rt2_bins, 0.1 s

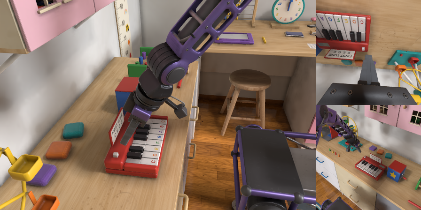R 637 235 148, 46 1 -89, -2 100 0, 0. Camera 446 673 570, 19 -81 -56, -98 -20 -4

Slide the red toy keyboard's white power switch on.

0 135 128 117 128 128 128 255
